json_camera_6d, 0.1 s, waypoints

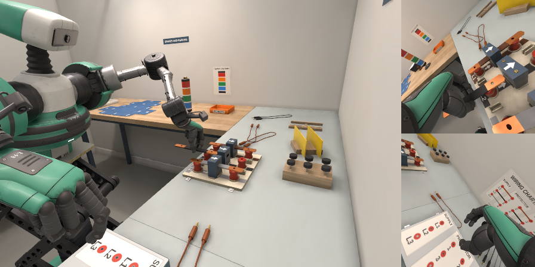R -178 137 300, 7 93 36, 100 -6 -3, 40, tips 15 19 124, 24 74 125, 6 74 126, -10 41 66, -22 39 60. L -19 59 857, 4 93 37, -47 34 -81, 16, tips 15 -31 124, 24 -62 125, 6 -62 125, -10 -42 56, -22 -42 51. Base. Camera 1216, -6 -93 -36
{"right": {"position": [-0.178, 0.137, 0.300], "rotation": [0.004, -0.364, 0.931, 0.998, -0.060, -0.028], "gripper": 0.040, "thumb": [0.015, 0.019, 0.124], "index": [0.024, 0.074, 0.125], "middle": [0.006, 0.074, 0.126], "ring": [-0.010, 0.041, 0.066], "little": [-0.022, 0.039, 0.060]}, "left": {"position": [-0.019, 0.059, 0.857], "rotation": [0.881, 0.143, -0.452, -0.472, 0.343, -0.812], "gripper": 0.016, "thumb": [0.015, -0.031, 0.124], "index": [0.024, -0.062, 0.125], "middle": [0.006, -0.062, 0.125], "ring": [-0.010, -0.042, 0.056], "little": [-0.022, -0.042, 0.051]}, "base": [0.000, 0.000, 0.000]}

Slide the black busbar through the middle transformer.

{"right": {"position": [-0.177, 0.136, 0.300], "rotation": [0.004, -0.365, 0.931, 0.998, -0.060, -0.028], "gripper": 0.040, "thumb": [0.014, 0.020, 0.125], "index": [0.024, 0.074, 0.125], "middle": [0.006, 0.074, 0.126], "ring": [-0.010, 0.041, 0.066], "little": [-0.021, 0.039, 0.059]}, "left": {"position": [-0.013, 0.061, 0.856], "rotation": [0.883, 0.150, -0.444, -0.468, 0.343, -0.815], "gripper": 0.002, "thumb": [0.016, -0.042, 0.121], "index": [0.023, -0.056, 0.123], "middle": [0.006, -0.058, 0.123], "ring": [-0.011, -0.042, 0.057], "little": [-0.022, -0.042, 0.051]}, "base": [0.000, 0.001, -0.001]}
